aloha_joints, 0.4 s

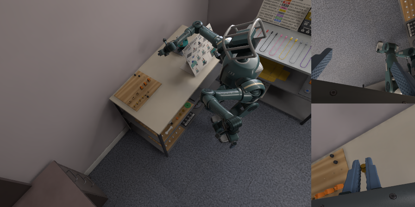R joints 96 71 -95 103 48 -83 -77, 531 -481 227, 46 -52 -72, -86 -45 -23, 11. L joints 104 -7 62 100 69 115 79, 314 475 379, 0 0 -100, 0 -100 0, 110. Torso joints 374. Base. Camera 650 829 1548, 2 -52 -85, -97 21 -15
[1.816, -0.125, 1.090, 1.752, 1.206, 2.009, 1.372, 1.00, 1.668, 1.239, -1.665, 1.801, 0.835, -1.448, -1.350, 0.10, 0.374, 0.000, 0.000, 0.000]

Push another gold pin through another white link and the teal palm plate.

[1.816, -0.125, 1.090, 1.752, 1.206, 2.009, 1.372, 1.00, 1.690, 1.540, -1.577, 1.848, 1.018, -1.458, -1.388, 0.06, 0.374, 0.000, 0.000, 0.000]
